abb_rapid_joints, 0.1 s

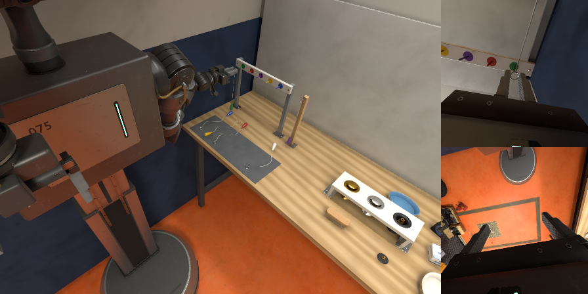R joints 136 23 -78 136 -74 49 -144, 292 -121 558, 0 0 -100, 0 100 0, 110. L joints -22 4 124 96 -38 -10 26, -185 793 289, 6 100 -4, -100 6 0, 19. Torso joints 938. Base. Camera 585 -63 883, -49 50 -71, 69 72 3
T_ROB_R: MoveAbsJ [135.8,22.6,-77.7,135.6,-73.6,49.5,-144.4], vmax, fine, tool0;
T_ROB_R: g_MoveTo 110.0;
T_ROB_L: MoveAbsJ [-22.4,4.4,123.9,95.9,-38.3,-9.8,26.3], vmax, fine, tool0;
T_ROB_L: g_MoveTo 18.7;
Set_torso [938.1];
Set_base [0.0,0.0,0.0];

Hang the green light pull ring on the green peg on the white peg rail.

T_ROB_L: MoveAbsJ [-22.7,6.4,123.0,93.7,-37.2,-10.1,25.3], vmax, fine, tool0;
T_ROB_L: g_MoveTo 15.8;
